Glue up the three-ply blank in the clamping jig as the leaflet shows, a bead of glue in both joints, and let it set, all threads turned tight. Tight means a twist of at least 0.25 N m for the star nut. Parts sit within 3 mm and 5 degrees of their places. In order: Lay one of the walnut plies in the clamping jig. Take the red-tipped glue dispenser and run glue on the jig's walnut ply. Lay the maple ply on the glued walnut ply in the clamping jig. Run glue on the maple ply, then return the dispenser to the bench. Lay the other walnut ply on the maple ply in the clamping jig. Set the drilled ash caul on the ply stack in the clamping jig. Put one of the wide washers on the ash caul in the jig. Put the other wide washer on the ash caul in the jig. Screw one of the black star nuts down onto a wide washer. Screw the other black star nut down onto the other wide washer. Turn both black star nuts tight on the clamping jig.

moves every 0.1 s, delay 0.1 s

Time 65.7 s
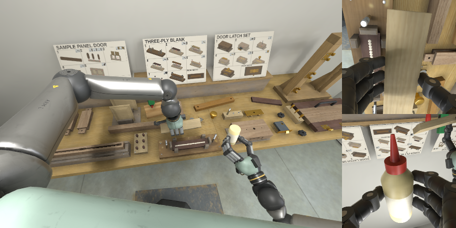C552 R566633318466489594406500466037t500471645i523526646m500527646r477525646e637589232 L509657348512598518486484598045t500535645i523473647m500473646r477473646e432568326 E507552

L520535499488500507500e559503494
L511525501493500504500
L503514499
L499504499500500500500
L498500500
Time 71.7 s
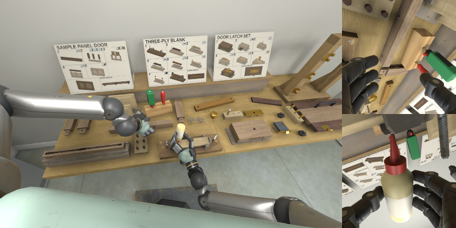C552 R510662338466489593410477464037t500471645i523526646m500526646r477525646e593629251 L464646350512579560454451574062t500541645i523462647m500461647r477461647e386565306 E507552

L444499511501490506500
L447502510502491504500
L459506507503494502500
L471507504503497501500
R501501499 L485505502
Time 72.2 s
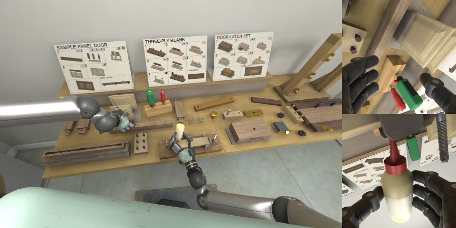C552 R510662339466490593410477464037t500471645i523526646m500526646r477525646e592630251 L437647355497578562447446565062t500541645i523462647m500461647r477461647e372562291 E507552

L496502500
hold
hold
L501501499
hold
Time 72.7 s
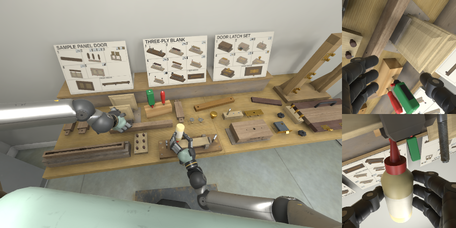C552 R510663339466490593410477464037t500471645i523526646m500526646r477525646e592630251 L435648356497577563447445564062t500541645i523462647m500461647r477461647e369562288 E507552

R500501499
R500503500500500501500
R501505501
R501505500
R501504499
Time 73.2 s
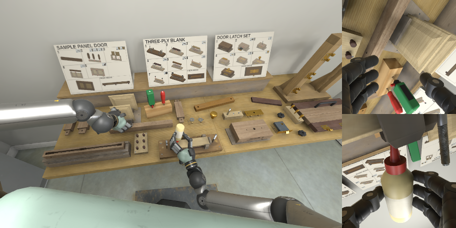C552 R510664339466489593410476464037t500471645i523526646m500526646r477525646e591630251 L435648356497577563447445564062t500541645i523462647m500461647r477461647e369562288 E507552

R501503498
R501503499
R501504499
R501504499
R501501499
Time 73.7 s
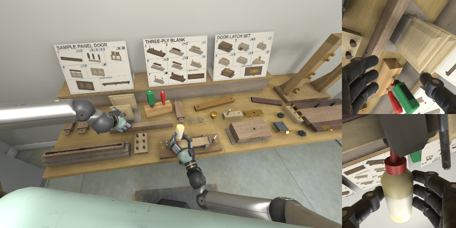C552 R510665339466489593410476464037t500471645i523526646m500527646r477525646e590630251 L435648356497577563447445564062t500541645i523462647m500461647r477461647e369562288 E507552

R500500498
hold
R501501499
hold
hold
R508500499501501497500
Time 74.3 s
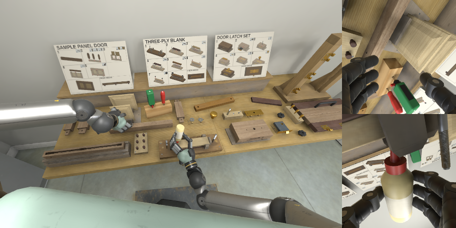C552 R510665339466490593410476464037t500471645i523526646m500526646r477525646e590630251 L435648356497577563447445564062t500541645i523462647m500461647r477461647e369562288 E507552

R515500500502501494500
R519500500503501493500
R519500500503501493500
R519501501503501493500
R519501501503500494500
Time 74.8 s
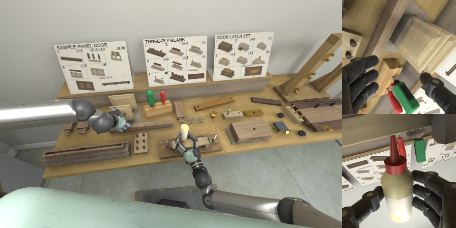C552 R518665340467490594407487466037t500471645i523526646m500527646r477525646e595628250 L435648356497577563447445564062t500541645i523462647m500461647r477461647e369562288 E507552

R519501501503500494500
R519501500502501493500
R520501500502501493500
R519501500503501493500
R519501501503501493500
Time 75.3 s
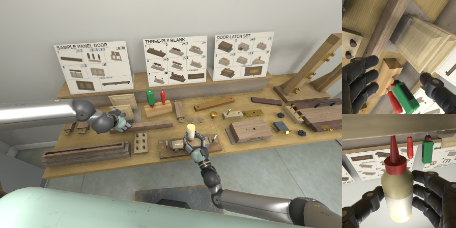C552 R528664340466490594406500466037t500471645i523526646m500526646r477525646e602625250 L435648356497577563447445564062t500541645i523462647m500461647r477461647e369562288 E507552

R518501501503501493500t500530489r500482495e512491504
R518501501503501493500
R518501501503501493500
R519501500503501493500
R519501500502500494500
